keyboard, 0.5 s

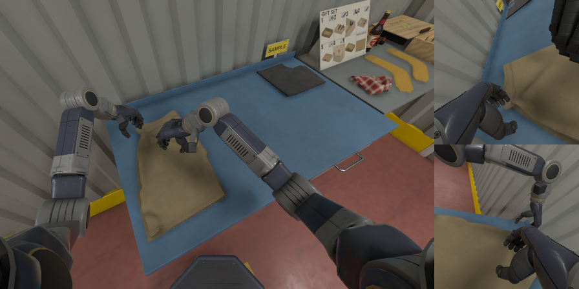R -151 525 383, -14 99 5, -97 -14 21, 44, tips 15 17 125, 21 76 125, 4 76 125, -12 77 121, -28 79 109. L -326 549 486, -10 99 -4, -44 -8 -89, 44, tips 15 -17 124, 21 -76 126, 4 -76 125, -12 -77 121, -28 -79 109. Base. Head 0 53. Camera 1447, 0 80 60, 100 0 0

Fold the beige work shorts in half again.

R> d33 w57 i1 e7 l1 L> d5 r2 w26 i3 q10 l2
